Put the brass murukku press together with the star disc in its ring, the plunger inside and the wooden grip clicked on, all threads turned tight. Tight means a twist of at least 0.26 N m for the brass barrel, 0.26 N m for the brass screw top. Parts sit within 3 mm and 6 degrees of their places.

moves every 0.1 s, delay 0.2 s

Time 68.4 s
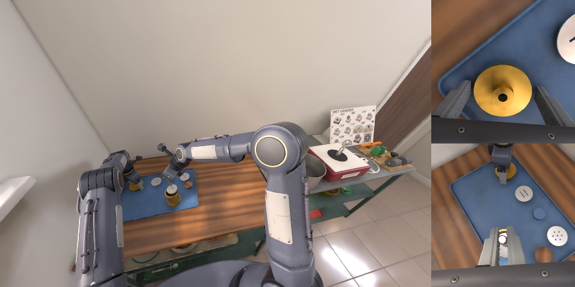C540 R438636353443581517528500596009e528549305 L379688376500600500587500450087e412594313

R501508499
R501510499
R501513499
R501520499
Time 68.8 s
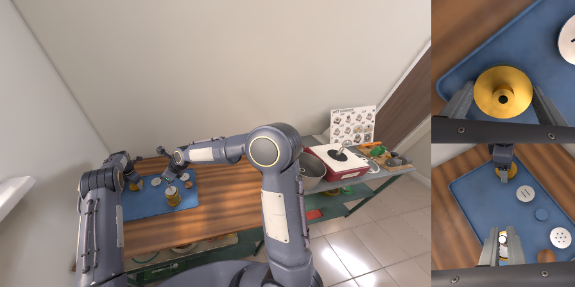C540 R437640353443581517528500596009e526550307 L379688376500600500587500450075e412594313

R502526499
R502528499
R501528499
R501521499
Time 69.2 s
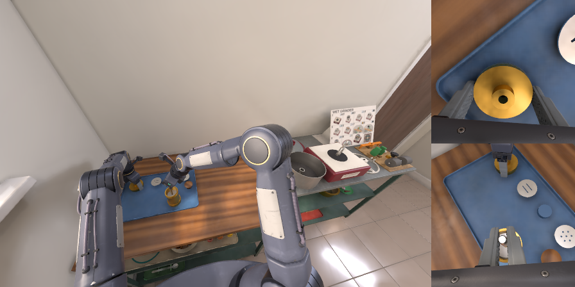C540 R437651353443581517528500596009e524555311 L379688376500600500587500450075e412594313

R501515499
R501511499
R501509499
R502505499
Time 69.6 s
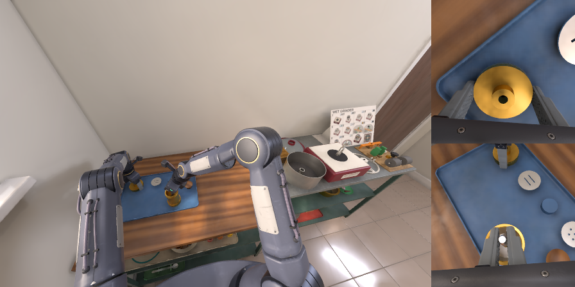C540 R437659353443581517528500596009e522558315 L379688376500600500587500450075e412594313

hold
hold
hold
R501500499
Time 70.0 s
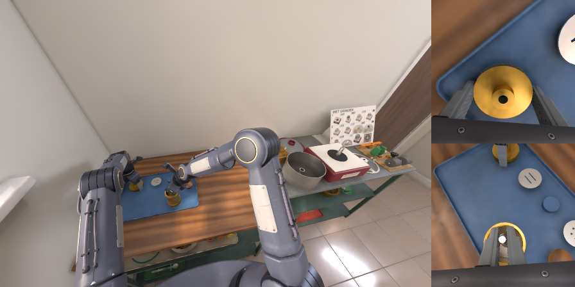C540 R437660353443580517528500596009e522559316 L379688376500600500587500450075e412594313

hold
hold
L501498500
hold
hold
hold
R501499499500500500500
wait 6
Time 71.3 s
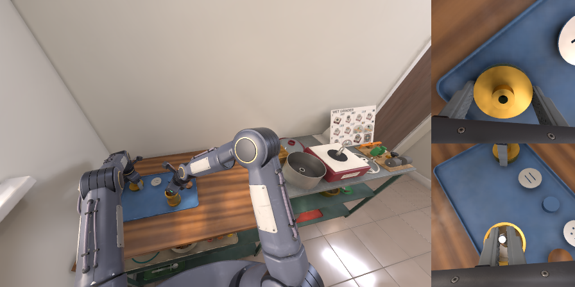C540 R437660353443580517529500596009e521559316 L379688376500600500587500450075e412594313

hold
R501499499500500500525 L501488499
L503477498500499500500
L507466496500497501500
L513460493499494500500
L517453491500493500500
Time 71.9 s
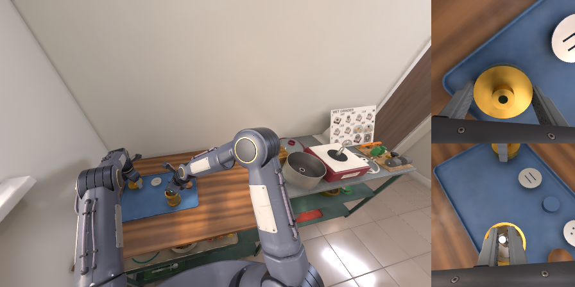C540 R437660353443580517528500596026e522559316 L380680375500600500588500452075e414588312

R502498499 L519450490500492500500
R507492498 L521449488500491500500
R512487496 L524452487500490500500
R515490495501501505500 L531459484499490500500
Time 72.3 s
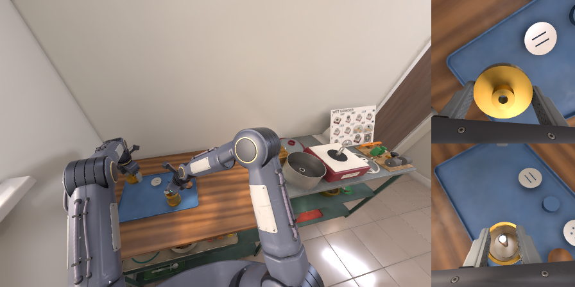C540 R438659353443580517528500596034e523558315 L387660371500600500593500463075e420572305

R515500494503501510538 L539470481499490500500
R515513495504502514500 L545482477500490500500
R513522495505502516500 L548492475500491500500
R512526495506502518500 L549498474500491500500
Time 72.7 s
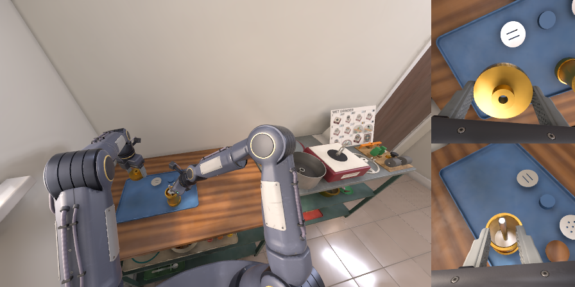C540 R444659351434572521530500595034e535561321 L403647364500600500597500477075e430558296

R510524495507502518500e546568541 L548499476500491500500
R509524496506503518500e541574533 L546499476499492500500
R504522498505503516500e532572523 L539498479499493500500
R493520502503502511500e512555515 L530499484500494500500e523494489
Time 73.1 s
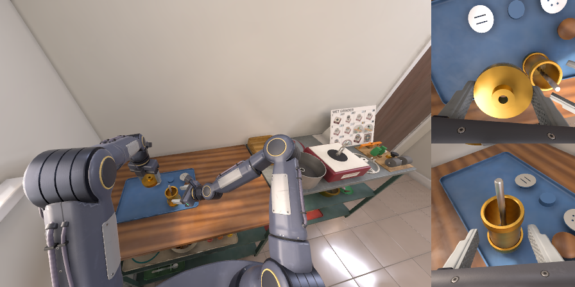C540 R448670349419551529534500594072e553588338 L423647353500600500600500490075e440550286

R482516506e491534510 L521499488500496499500e523497494
R478512507501500501500 L510499493e514499499
R480510506
R485507504
